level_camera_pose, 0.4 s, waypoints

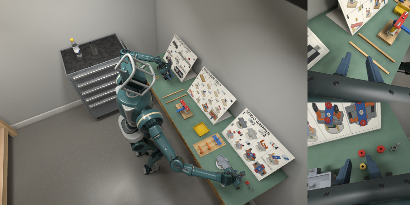R 492 1366 375, 63 70 32, 43 2 -90, 36. L 84 1282 1241, 58 70 -41, -58 -1 -82, 37. Base. Camera 1427, -5 80 60, 100 6 0
R623841344563570532543502410036 L521821560558570459442499418037 B500500500

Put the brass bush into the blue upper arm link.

R623851343564570530542501409036 L521820560558571459443500418037
